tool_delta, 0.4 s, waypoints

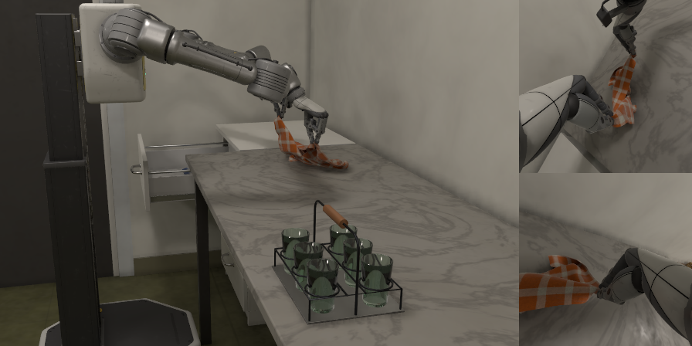R 185 401 1888, -1 100 0, 93 0 -38, 0, tips 17 41 135, 20 56 136, 7 49 68, -11 47 60. L 82 355 2132, 0 100 0, -88 0 48, 0, tips 17 -41 135, 22 -54 136, 7 -48 68, -11 -46 60. Base. Camera 1319, 0 26 96, 100 0 0

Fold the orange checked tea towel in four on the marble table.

R449505449502499483500t502519493i501483493m500499500r500499500 L527502456498501500500t502483494i499514494m500500500r500501501 B500500500
